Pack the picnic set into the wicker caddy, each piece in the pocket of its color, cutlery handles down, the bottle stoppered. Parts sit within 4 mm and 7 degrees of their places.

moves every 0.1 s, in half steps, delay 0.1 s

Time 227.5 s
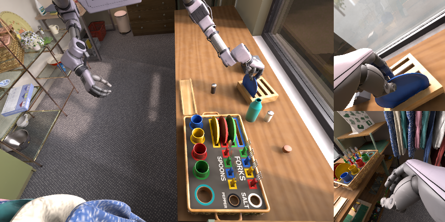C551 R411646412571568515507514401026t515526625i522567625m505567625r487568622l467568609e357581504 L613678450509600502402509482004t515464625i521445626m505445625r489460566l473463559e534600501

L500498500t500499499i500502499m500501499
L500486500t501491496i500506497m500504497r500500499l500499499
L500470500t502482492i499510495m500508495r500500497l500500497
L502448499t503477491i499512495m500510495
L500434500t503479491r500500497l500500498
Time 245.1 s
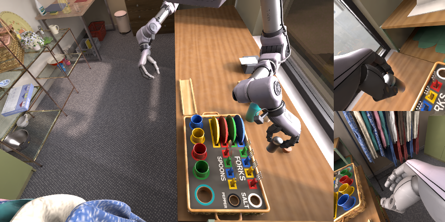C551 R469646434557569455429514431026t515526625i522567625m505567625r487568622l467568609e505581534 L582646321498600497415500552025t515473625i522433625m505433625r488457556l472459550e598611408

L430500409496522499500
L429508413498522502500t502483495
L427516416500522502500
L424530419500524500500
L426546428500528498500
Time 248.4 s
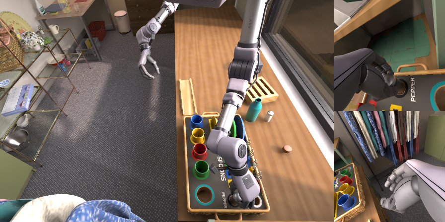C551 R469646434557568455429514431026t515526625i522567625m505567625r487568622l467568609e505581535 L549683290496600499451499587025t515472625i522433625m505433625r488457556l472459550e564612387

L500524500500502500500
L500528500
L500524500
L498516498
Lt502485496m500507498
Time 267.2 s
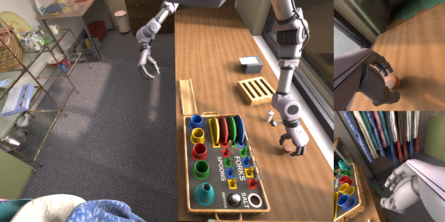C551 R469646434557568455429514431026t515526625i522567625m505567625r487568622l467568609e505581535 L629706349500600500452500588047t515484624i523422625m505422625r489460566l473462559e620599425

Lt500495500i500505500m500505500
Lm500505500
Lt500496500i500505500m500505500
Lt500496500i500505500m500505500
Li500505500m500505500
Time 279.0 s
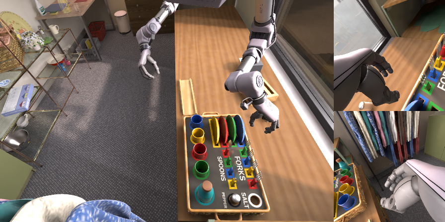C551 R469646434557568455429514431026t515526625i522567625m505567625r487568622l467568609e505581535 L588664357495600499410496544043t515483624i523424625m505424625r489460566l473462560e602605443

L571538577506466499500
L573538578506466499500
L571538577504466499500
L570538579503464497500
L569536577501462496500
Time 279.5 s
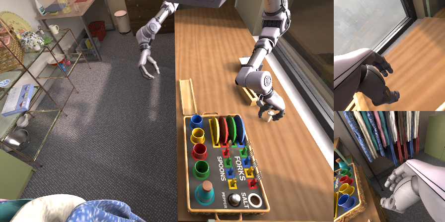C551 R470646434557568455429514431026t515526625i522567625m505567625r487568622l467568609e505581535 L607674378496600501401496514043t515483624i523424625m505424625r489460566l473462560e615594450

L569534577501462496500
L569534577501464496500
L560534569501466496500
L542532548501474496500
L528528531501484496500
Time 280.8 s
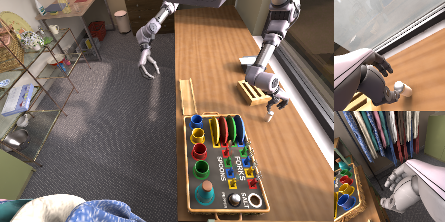C551 R469646434557568455429514431026t515526625i522567625m505567625r487568622l467568609e505581535 L625685397500600501402500481043t515483624i523424625m505424625r489460566l473462560e620588453

hold
hold
L500518500
L500536500
L498546500
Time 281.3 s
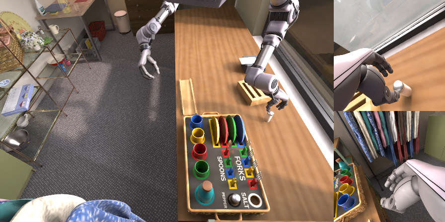C551 R469646434557568455429514431026t515526625i522567625m505567625r487568622l467568609e505581534 L624689397500600501402500480043t515483624i523424625m505424625r489460566l473462560e618590453

L498544500
L500540500
L500536502498500500500
L500520502
L500506500
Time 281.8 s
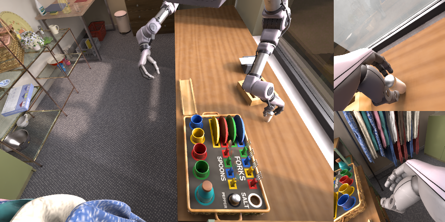C551 R469646434557568455429514431026t515526625i522567625m505567625r487568622l467568609e505581534 L624698397500600500402500481043t515483624i523424625m505424625r489460566l473462560e613595451

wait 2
Lt500499500i500502500m500501500
Lt500495500i500505500m500505500
hold
Li500505500m500505500
Lt500497500i500505500m500505500
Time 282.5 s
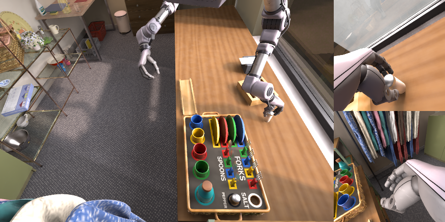C551 R469646434557568455429514431026t515526625i522567625m505567625r487568622l467568609e505581535 L624698397500600500402500481035t515479624i523429625m505429625r489460566l473462560e613595451

Lt500497500i500505500m500505500
Lt500497500i500505500m500505500
Lt500497500i500505500m500505500
Lt500499500i500501500m500501500
Lt501493499i500503499m500502499r500500499l500500499
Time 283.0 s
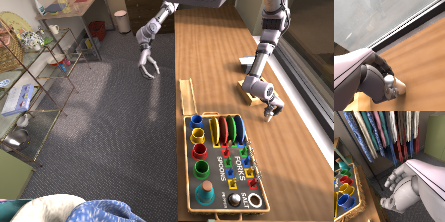C551 R469646434557568455429514431026t515526625i522567625m505567625r487568622l467568609e505581535 L624698397500600500402500481027t515477624i522435626m505435626r489460566l473462560e613595451

Lt501486497i500506498m500505498r500500497l500500497
L500502500t501482496i499508498m500507497
L500498500t501484496r500500497l500500497
L500484500t502483496i499510498m500509497r500500497l500500498
L498468498500502500500i499510497l500500498
L492452482500508500500r500500497l500500498
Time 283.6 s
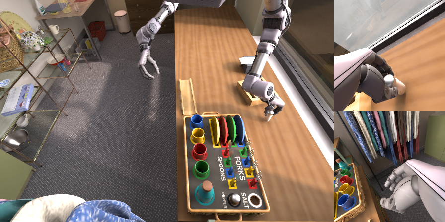C551 R469646434557568455429514431026t515526625i522567625m505567625r487568622l467568609e505581535 L624696397500600500402500481025t515475624i522436626m505435625r489460561l473462556e613595451

L482444463502516500500
L471446436502526500500i499508497r500499497l500499498
L462452414500532500500
L458460405498532500500
L455464398498532500500r500499499l500499498
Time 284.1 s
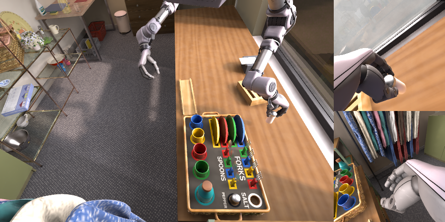C551 R469646434557568455429514431026t515526625i522567625m505567625r487568622l467568609e505581535 L616682380500600500400500503025t515475624i522436625m505435625r488459557l473461553e617594447

L459468401498528500500
L461470399498524500500
L460470397498524500500r500499499l500499499
L461472399498522500500
L463472401496520499500
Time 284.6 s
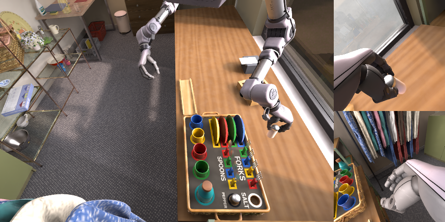C551 R469646434557568455429514431026t515526625i522567625m505567625r487568622l467568609e505581535 L607675356500600499403501524025t515475624i522436625m505435625r488458556l472460551e614601436

L461472399496518499500
L461470397498516502500
L461470397498516502500
L461468397498518502500
L459470401497518503500
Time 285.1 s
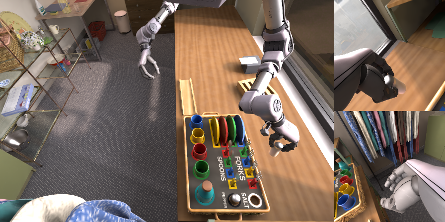C551 R469646434557568455429514431026t515526625i522567625m505567625r487568622l467568609e505581534 L596667327499600497409501541025t515475624i522436625m505435625r488457556l472460550e605609414

L457470400499520504500
L458470403499522504500
L454472402499524504500
L450478403499528504500
L446490412499534504500
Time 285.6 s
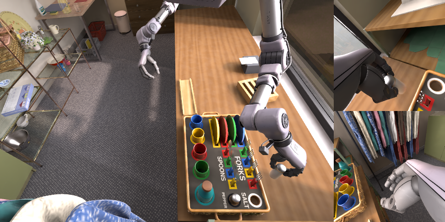C551 R470646434557568455429514431026t515526625i522567625m505567625r487568622l467568609e505581534 L584660302495600498419498559025t515475624i522436625m505435625r488457556l472460550e594610395

L447502427500538502500
L452520450500538498500
L456536468501538496500
L463556483499536496500
L468570497499532494500
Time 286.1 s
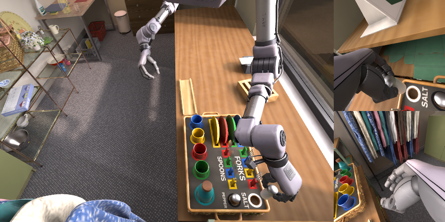C551 R469646434557568455429514431026t515526625i522567625m505567625r487568622l467568609e505581534 L572666289496600500443498582025t515475624i522436625m505435625r488457556l472460550e584611388

L479568503499522496500
L488552506498512498500
L499528504
L500510502
hold
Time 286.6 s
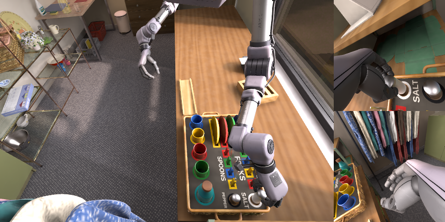C551 R469646434557568455429514431026t515526625i522567625m505567625r487568622l467568609e505581534 L569677289499600500452500588025t515475624i522436625m505435625r488457556l472460550e579612389

L502500500t501482495
hold
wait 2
L502500500
hold
hold
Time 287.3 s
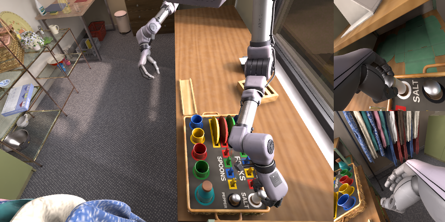C551 R469646434557568455429514431026t515526625i522567625m505567625r487568622l467568609e505581535 L569677289499600500452500588025t515475624i522436625m505435625r488457556l472460550e580612389

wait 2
L500504500500500498500
L500508500
L498510500501500496500
L500510498
L498512498498500498500
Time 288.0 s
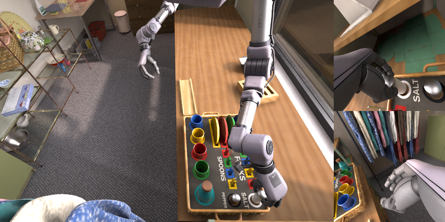C551 R469646434557568455429514431026t515526625i522567625m505567625r487568622l467568609e505581535 L570679289501600500452500588025t515475624i522436625m505435625r488457556l472460550e578612388

L500512500
L500512502
L500510500
L500512500
hold
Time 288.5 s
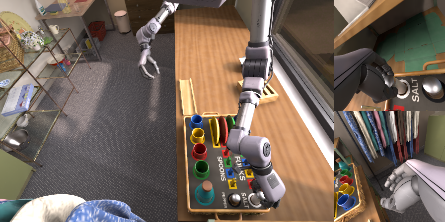C551 R469646434557568455429514431026t515526625i522567625m505567625r487568622l467568609e505581535 L570682289501600499452501588025t515475624i522436625m505435625r488457556l472460550e577612388

L500504502
hold
hold
L500502500
L500514498
L500526498
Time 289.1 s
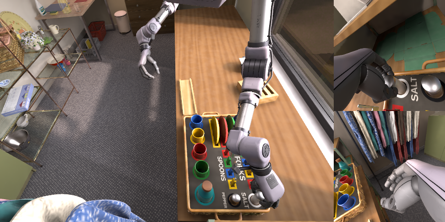C551 R469646434557568455429514431026t515526625i522567625m505567625r487568622l467568609e505581535 L570683289501600499452501588025t515475624i522436625m505435625r488457556l472460550e577612388

L498528500
L500520500
L500512500
Lt501487497i500506499m500507498
Lt500495499i500502499m500502499
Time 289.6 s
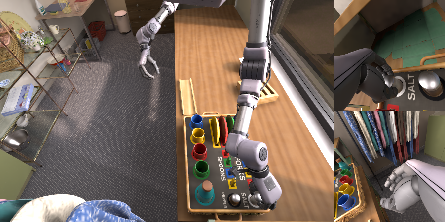C551 R469646434557568455429514431026t515526625i522567625m505567625r487568622l467568609e505581535 L569689289501600499452501588025t515475624i522436625m505435625r488457556l472460550e574612386

Lt500501500i500500499m500500499
Li500499500m500499500
hold
Lt500501500i500499500m500499500
Lt500503500i500498500m500497500
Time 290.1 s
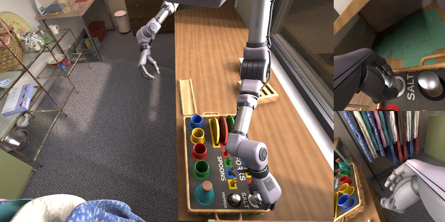C551 R469646434557568455429514431026t515526625i522567625m505567625r487568622l467568609e505581535 L569689289501600499452501588029t515477624i522434625m505433626r488457556l472460550e574612386

Lt500506500i501493500m500492500r500501503l500501503
Lt500504500m500494500r500502506l501502505
Lt500501500r500503507l501502506
Li500498500r500501506l500501505
Lr500500504l500501504
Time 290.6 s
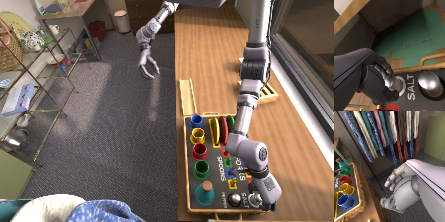C551 R469646434557568455429514431026t515526625i522567625m505567625r487568622l467568609e505581535 L569689289501600499452501588040t515482624i523427625m505426626r489460562l473462556e574612386

hold
L500498498
L500496498r500500501
L500480500
L502466500t500501500i500498500m500498500
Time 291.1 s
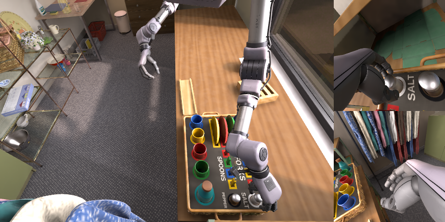C551 R469646434557568455429514431026t515526625i522567625m505567625r487568622l467568609e505581535 L569688289501600499452501588040t515481624i523426625m505426626r489460566l473463559e575612386

L507456497502498500500t500505500i501495500m500495500
L516452491502496502500t500508500i501492500m500492500
L542454485501494506500t500508500i501492500m500492500
L571460485499492506500
L581458504
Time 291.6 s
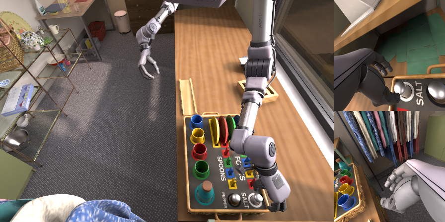C551 R469646434557568455429514431026t515526625i522567625m505567625r487568622l467568609e505581535 L576677287499600500449500586057t515489624i524417625m505417626r489460566l473463559e585610387

L576454527498500500500
L569448548498502498500
L559444556501504496500
L549440556503506497500
L542444548
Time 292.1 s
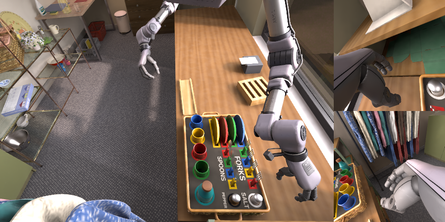C551 R469646434557568455429514431026t515526625i522567625m505567625r487568622l467568609e505581535 L593664296500600499449501586059t514490624i524416625m505416626r489460566l473463559e611603397

L533454536502504498500
L523468526
L510486512
L503496505500500498500
L500500500
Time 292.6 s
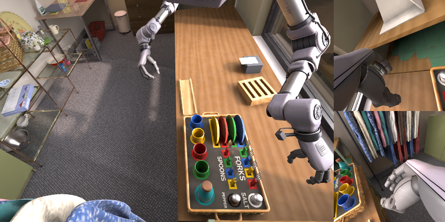C551 R470646434557568455429514431026t515526625i522567625m505567625r487568622l467568609e505581535 L600655304501600500452501587059t514490624i524416625m505416626r489460566l473463559e623595399

hold
hold
hold
hold
hold
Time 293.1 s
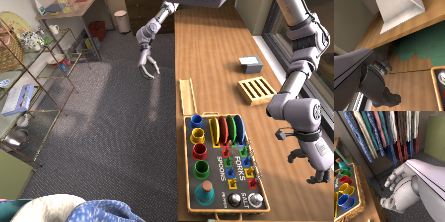C551 R469646434557568455429514431026t515526625i522567625m505567625r487568622l467568609e505581535 L600655304502600500452501587059t514490624i524416625m505416626r489460566l473463559e623595399

hold
hold
hold
hold
hold
